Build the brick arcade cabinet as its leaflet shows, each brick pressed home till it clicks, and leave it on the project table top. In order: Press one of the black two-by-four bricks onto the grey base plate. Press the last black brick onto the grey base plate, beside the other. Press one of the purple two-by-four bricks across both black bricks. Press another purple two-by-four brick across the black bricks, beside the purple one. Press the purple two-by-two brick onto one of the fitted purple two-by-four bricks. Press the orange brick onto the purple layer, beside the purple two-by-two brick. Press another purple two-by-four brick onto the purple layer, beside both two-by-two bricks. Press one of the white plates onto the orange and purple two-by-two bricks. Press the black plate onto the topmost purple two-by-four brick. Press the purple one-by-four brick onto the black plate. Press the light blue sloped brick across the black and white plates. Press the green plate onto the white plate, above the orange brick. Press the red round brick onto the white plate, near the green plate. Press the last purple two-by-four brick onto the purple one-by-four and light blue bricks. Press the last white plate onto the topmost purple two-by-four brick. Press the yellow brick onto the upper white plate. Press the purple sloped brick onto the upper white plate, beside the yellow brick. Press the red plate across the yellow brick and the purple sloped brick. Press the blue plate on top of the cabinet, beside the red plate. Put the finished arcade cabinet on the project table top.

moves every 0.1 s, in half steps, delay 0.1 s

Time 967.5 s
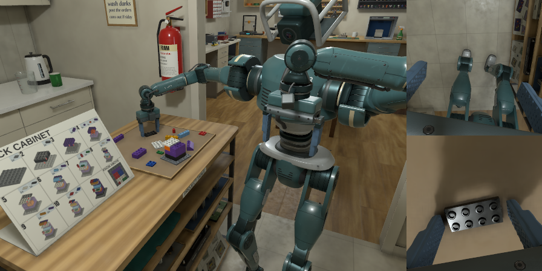C525 R432650575500600500578500563069e503578595 L552580402500600500424500565110e623537380

R500500500500500500460
R500500500500500500490
R500500500500500500490
R500500500500500500490
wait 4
R503486495
R509470487
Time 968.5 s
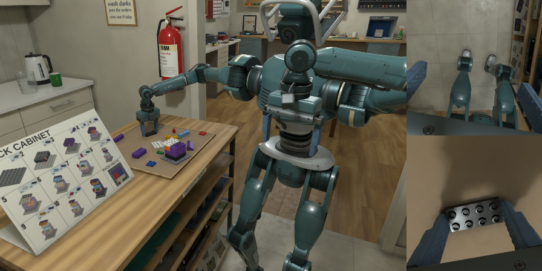C525 R433649575500600500578500563063e503578595 L552580402500600500424500565110e623537380

R523460462500496500500
R540456437500492500500
R552460419500492500500e518498509
R555466411498492499500e511500505
R556470410498492499500e504500502
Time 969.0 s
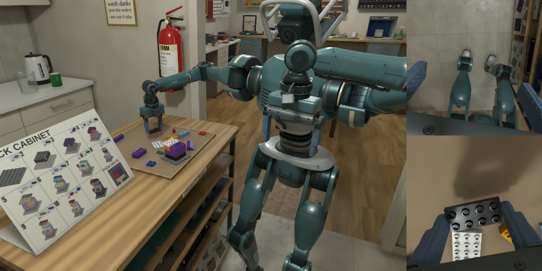C525 R443639559499600500574501567063e507576597 L552580402500600500424500565110e623538380

R556470410499490497500e493502496
R557468408498490499500
R557470408498492499500
R559470409500492500500
R555472411501490498500e457496479
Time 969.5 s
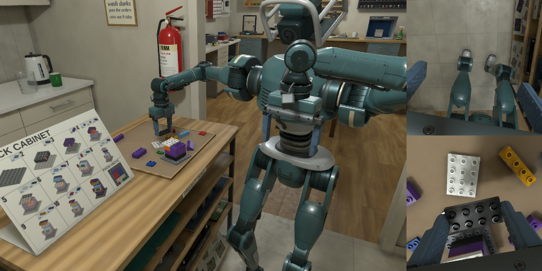C525 R458631535499600500569501572063e503575596 L552580402500600500424500565110e623537380

R556472410499490497500e449496472
R555474411498492499500e445488468
R550486422500494500500e445488466
R540500437498494499500e453486465
R524512461498494499500e470490476
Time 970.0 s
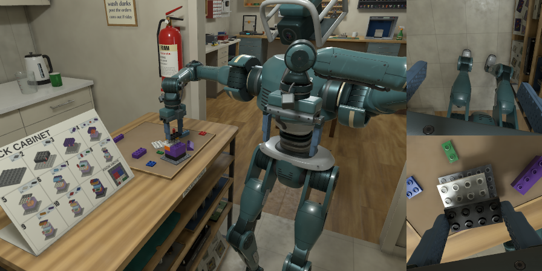C525 R471626514499600500564501577063e490572587 L552580402500600500424500565110e623537380

R512520479
R504514493
hold
hold
R500508500
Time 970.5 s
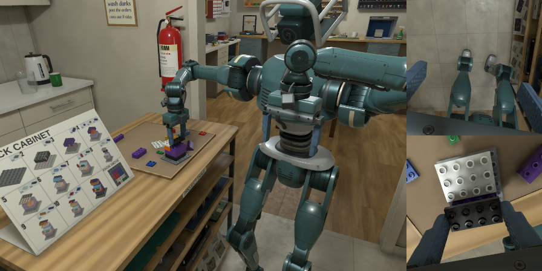C525 R473629512499600499562501578063e488572586 L552580402500600500424500565110e623537380

R500516500
R500518500
R500514500
R500512500
R500510500
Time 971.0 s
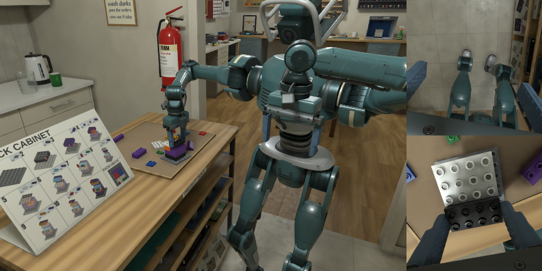C525 R473632512499600499562501578063e487571585 L552580402500600500424500565110e623537380

R500514500
R500518500
R500526500
R500530500
R500526500
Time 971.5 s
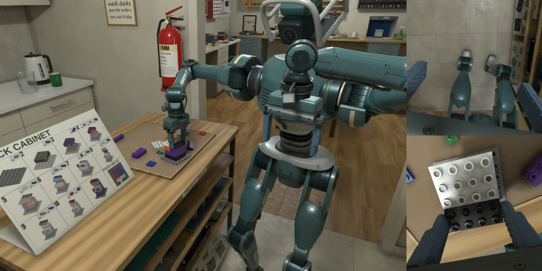C525 R473634512499600500562501578063e487571585 L552580402499600500424500565110e623537380

hold
hold
R500514500
R500504500501500498510
R500502500
hold
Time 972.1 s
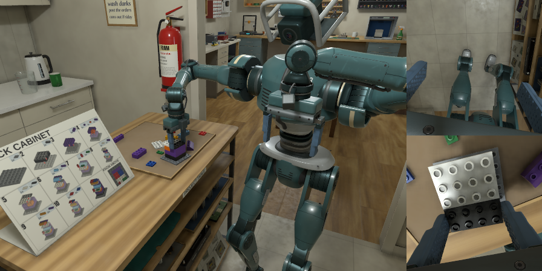C525 R473634512499600500562501578068e487571585 L552580402500600500424500565110e623538380

hold
R500496500
R497480501
R494462504500500500503
R478456513500498500500
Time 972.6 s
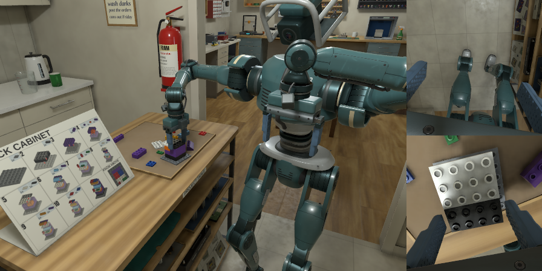C525 R472632512499600500563500578073e487571585 L552580402500600500424500565110e623537380

R457462528500496500500
R432482542500494500500e520512514
R412502555500492500500e520514514
R404514562500490500500
R404518562500490500500
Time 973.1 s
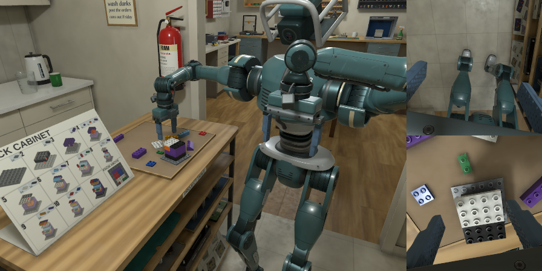C525 R457626522500600500558501581076e491573589 L552580402500600500424500565110e623537380

R405520560500490500500
R403522561499490502500
R403522561501490503500e482496487
R403520561501490503500e476496481
R401520560502490501500e469494473
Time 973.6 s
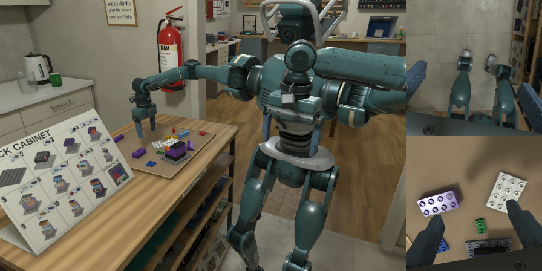C525 R432631537500600499551501586076e488572586 L552580402500600500424500565110e623537380

R403520561502492501500
R403520559501492503500
R403522559501490503500
R409522557500490500500
R417522550502492501500
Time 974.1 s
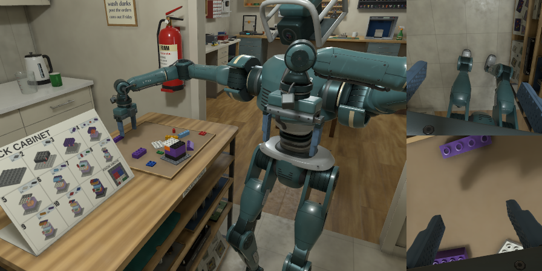C525 R407636553500600499544501590076e476568574 L552580402500600500424500565110e623537380

R437520536501494503500
R460518522
R481512511501498503500
R492506503
hold
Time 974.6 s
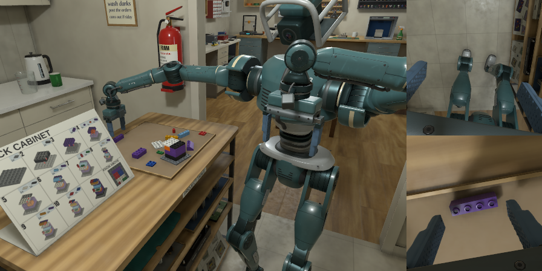C525 R396641560500600499540501592076e469569563 L552580402500600500424500565110e623537380

hold
hold
hold
R500514500
R500526500
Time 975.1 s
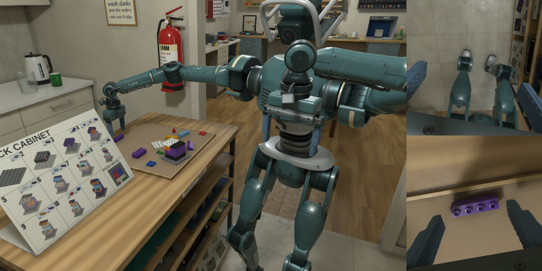C525 R396641560499600499540501592076e469569563 L552580402500600500424500565110e623537380

R500532500
R502528501
R500522500
R500514500
R500508500
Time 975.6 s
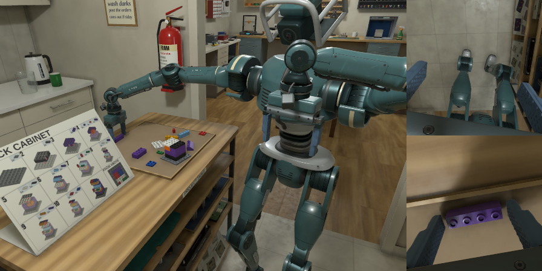C525 R396648560499600499540501592076e468571560 L552580402500600500424500565110e623537380

hold
hold
R500500500500500500460
R500500500500500500460
R500500500500500500460
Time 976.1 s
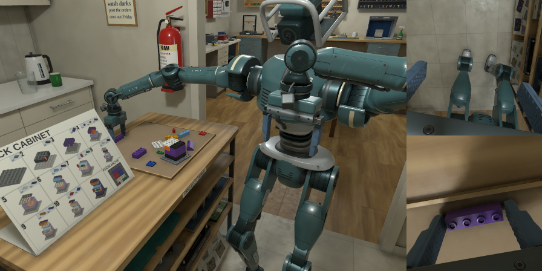C525 R396648560499600499540501592063e468571560 L552580402500600500424500565110e623537380

R500500500500500500460
R500500500500500500490
R500500500500500500490
R500500500500500500490
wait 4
R504484497
R513470491
R536464478501504498500
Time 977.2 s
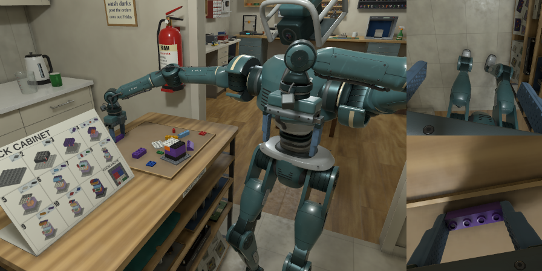C525 R396646560499600499540501592062e469570564 L552580402500600500424500565110e623537380

R559466462501506498500
R576468451498508499500
R588472445498508499500
R592474441498510499500e551516554
R595476440500510500500e544518542
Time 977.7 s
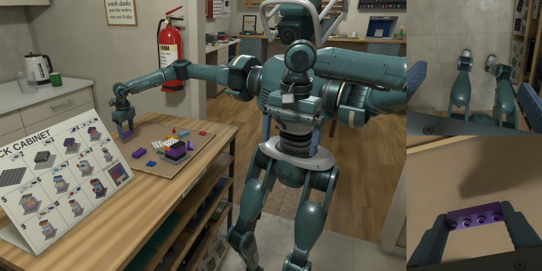C525 R414638549499600500545501589062e483570581 L552580402500600500424500565110e623538380

R596476438501508498500e540516536
R596478438499508497500e529512523
R595480440499510497500
R595478440499510497500
R597478441499508497500
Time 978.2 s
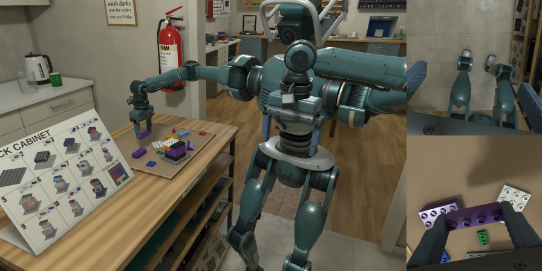C525 R438632533498600500553501585062e491573588 L552580402500600500424500565110e623537380

R597478439499508497500
R597478441499510497500e497500496
R595478440500510496500e488500492
R591480443500508496500e482502487
R582486447499506497500
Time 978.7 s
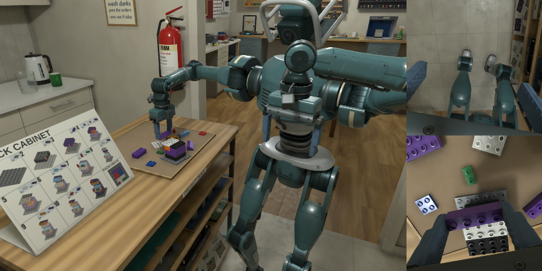C525 R463626518499600499560501580062e490573588 L552580402500600500424500565110e623537380

R563498460501506498500
R539508475
R519510489
hold
R503502499498500499500
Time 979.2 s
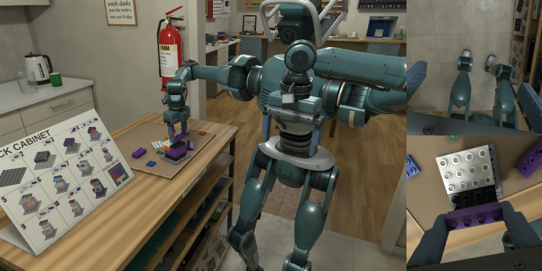C525 R474626510499600500562500578062e486571585 L552580402500600500424500565110e623537380

hold
R500500500
R500504500
R500512500
R500518500
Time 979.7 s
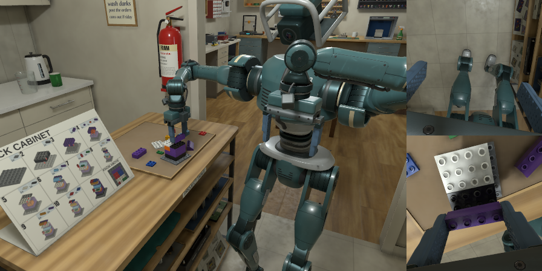C525 R475627510500600499562501578062e487571585 L552580402500600500424500565110e623537380

R499516502
R500512500
R498510499
R498512499
R500514500
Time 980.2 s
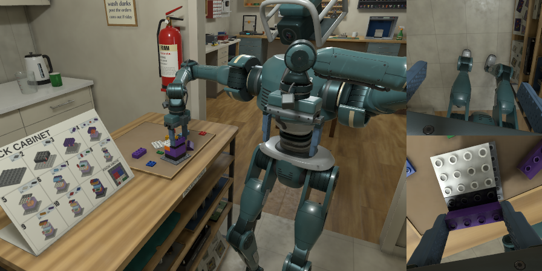C525 R474630510500600500562501578062e486571585 L552580402500600500424500565110e623537380

R500516500
R500520500
R500516500
hold
hold
R500510500
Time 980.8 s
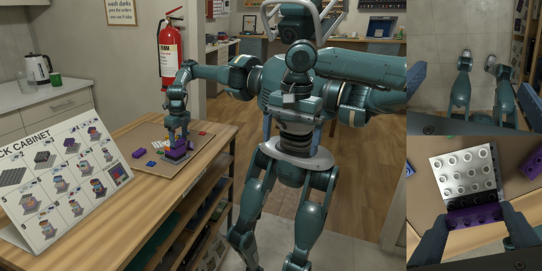C525 R474631510499600500562501578062e486571584 L552580402499600500424500565110e623537380

R500504500499500497511
R500502500
R500500500500500500500
hold
R500498500
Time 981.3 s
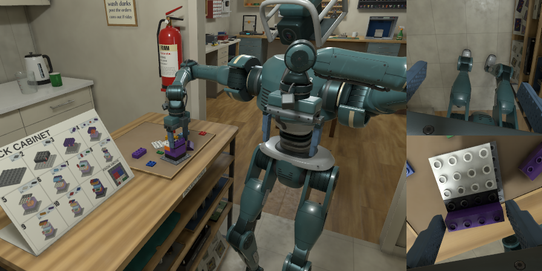C525 R474631510500600499562500578073e486571584 L552580402500600500424500565110e623537380

R500486500
R500472500
R500460500
R500454500
R500456500
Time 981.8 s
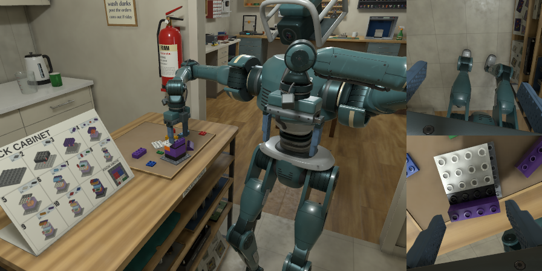C525 R474624510500600499562501578073e487571585 L552580402500600500424500565110e623537380

R500464500
R500480500
hold
hold
B499501500
B491504500
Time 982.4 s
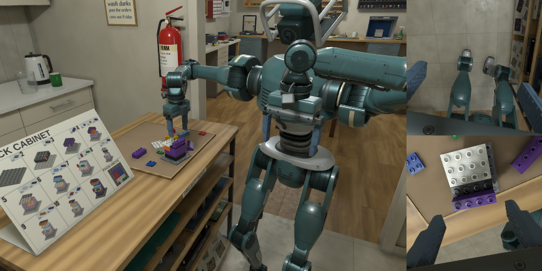C525 R474619510500600499562501578073e486571585 L552580402500600500424500565110e623537380

R500500500 B478509500
B463515500
B453520501
B449521501
B453520500
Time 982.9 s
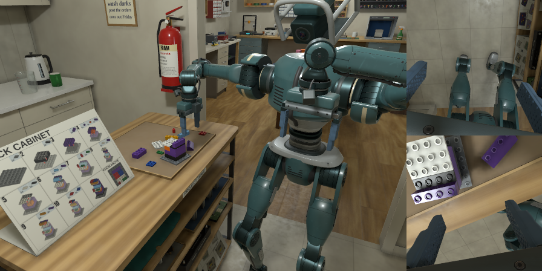C525 R493619519500600499562500578073e504571593 L570580411500600500424500565110e642537390

B463516500
B477510500
hold
hold
hold
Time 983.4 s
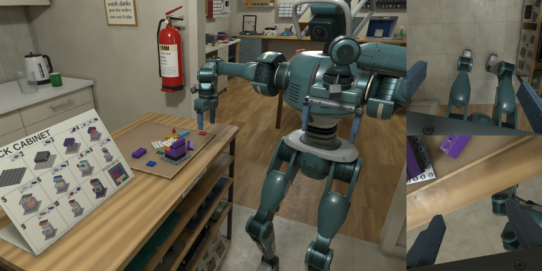C525 R503619525500600499562501578073e515571599 L581580416500600500424500565110e652537395

hold
hold
hold
hold
R491506513
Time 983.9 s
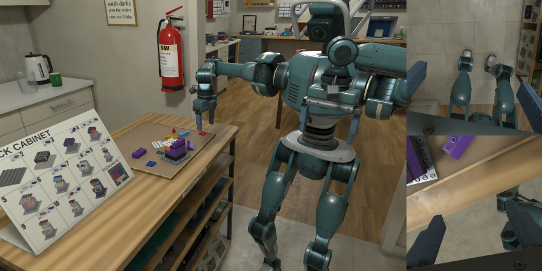C525 R503619524500600499562500578073e514571599 L580580416500600500424500565110e652537395

R483512530
R470524552500502500500
R456532570500504500500
R451536581500504500500e561514539
R451534581e555518532
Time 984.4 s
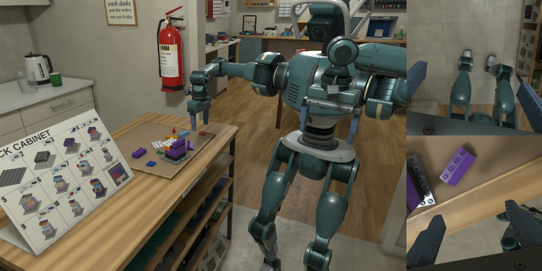C525 R494625539500600499564500577073e526573607 L581580416500600500424500565110e652537395

R451534581500504500500
R448536581
R450538582502504501500
R452536579e522506509
R456534574501502503500
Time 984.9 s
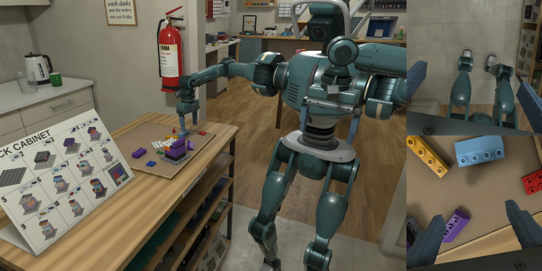C525 R481635560501600499566500575073e535575611 L581580416500600500424500565110e652537395

R462534564501504503500
R473528545
R484520523
R493510510
hold
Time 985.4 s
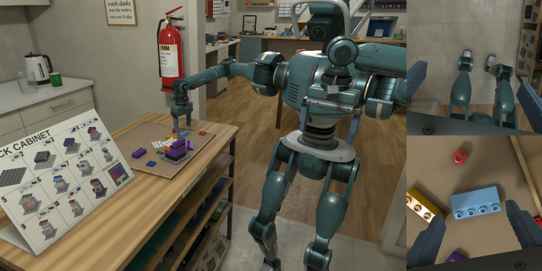C525 R475641570500600500567501574073e536575612 L581580416500600500424500565110e652537395

hold
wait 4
R499500497
hold
hold
hold
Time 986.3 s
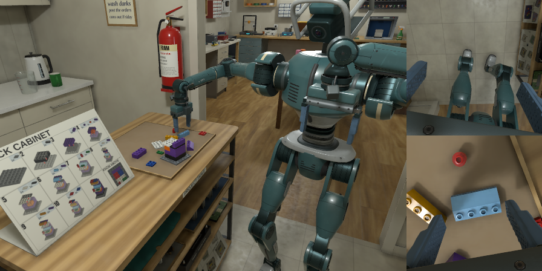C525 R475641569499600500567501574073e536575612 L581580416500600500424500565110e652537395

R502512501
R504524502
R503530504e502506501
R501528503e500508500
R500522500e498504499
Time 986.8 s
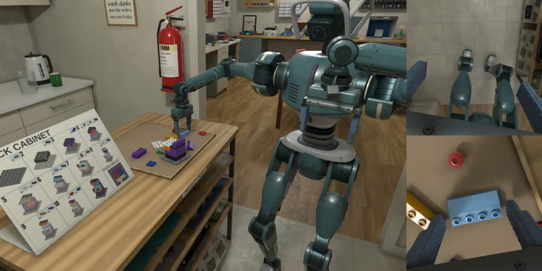C525 R475646570499600500567501574073e536576612 L581580416500600500424500565110e652538395

R500514500e498500499
R500508500e500500500
hold
hold
R500500500498500499460
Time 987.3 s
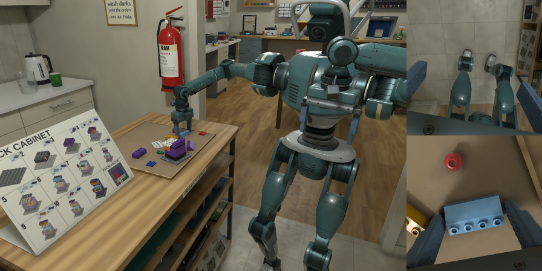C525 R475649570499600500567501574073e536576612 L581580416500600500424500565110e652537395

R500500500498500499460
R500500500500500500460
R500500500500500500490
R500500500500500500490
R500500500500500500490
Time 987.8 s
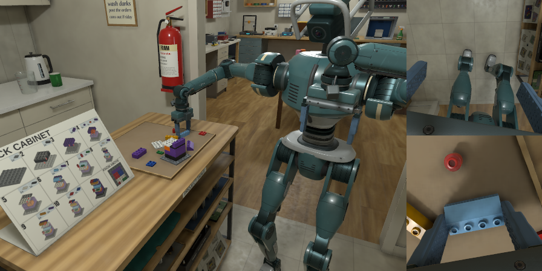C525 R475649570500600499567501574062e536576612 L581580416500600500424500565110e652537395

hold
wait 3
R500480500
R499458497
R498430490e504498502
R498414477500498500500e493498496
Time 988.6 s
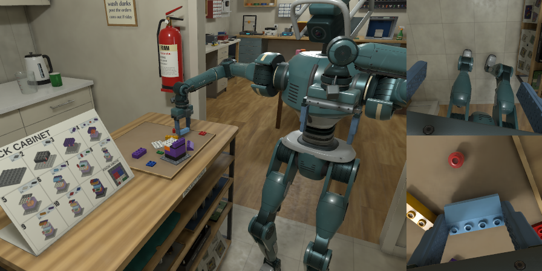C525 R475640569499600499567501574062e536575612 L581580416500600500424500565110e652537395

R495420453e476496490
R493438429501498498500e451494478
R489458410501498498500
R490472399500496500500
R491482393500496500500
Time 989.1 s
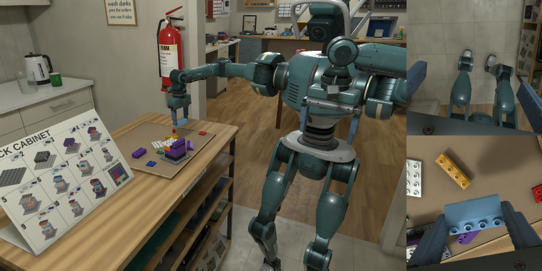C525 R473626551500600500565500576062e524573606 L580580416500600500424500565110e652537395

R489484392
R489484392500498500500
R489484392499496502500
R491490402
R492496413498498499500
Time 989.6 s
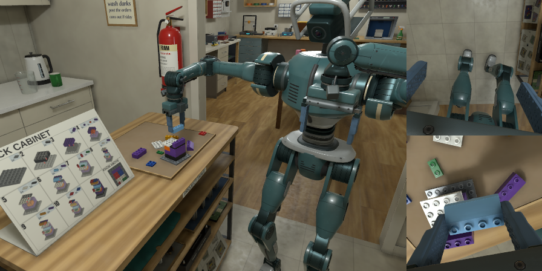C525 R471622523499600500563500577062e506567589 L581580416500600500424500565110e652537395

R495504439498498499500
R497510465
R497508487
hold
R500500500
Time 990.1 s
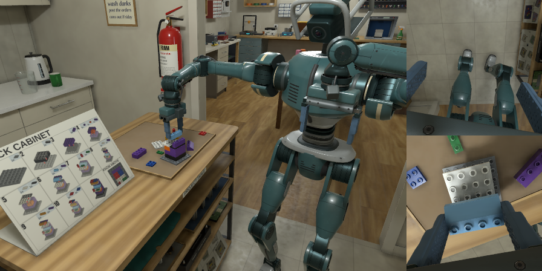C525 R470623514500600499563501578062e501566583 L581580416500600500424500565110e652537395

hold
R502504501
R500514500
R500526500
R500530500
R500528500
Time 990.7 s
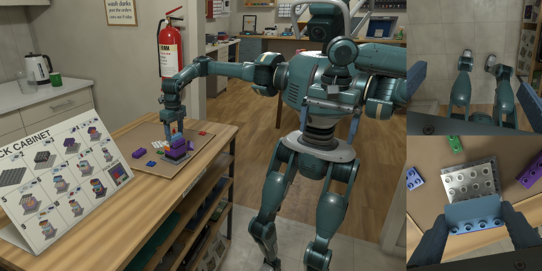C525 R470627514500600499563501578062e501567582 L581580416500600500424500565110e652537395

R500520500
R500514500
R500514500
R500522500
R500532500
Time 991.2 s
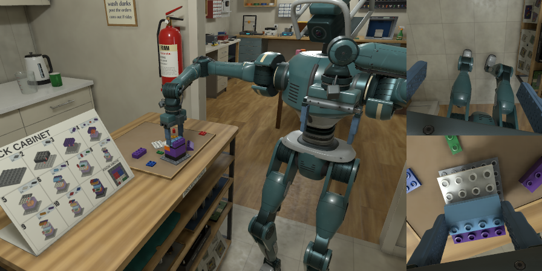C525 R470630514499600499562501578062e500567582 L581580416499600500424500565110e652537395

R500538500
hold
R500536500
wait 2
R500520500
R500506500501500498511
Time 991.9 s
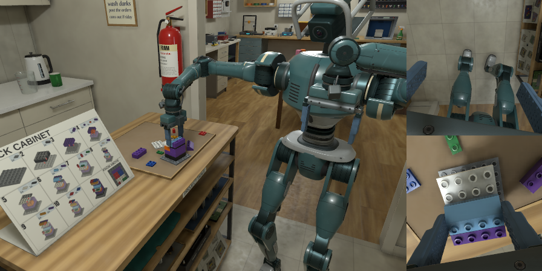C525 R470631514499600499563501578062e500567582 L581580416499600500424500565110e652537395

R500504500
hold
hold
R500494500
R500478500
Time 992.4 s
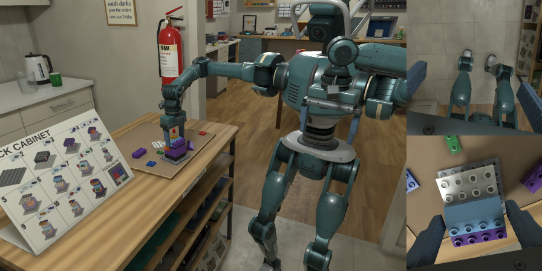C525 R470631514500600500562500578073e500567582 L581580416500600500424500565110e652537395

R497460501
R490444506500496500500
R479442512500494500460
R463466520500494500460
R450498529500492500460
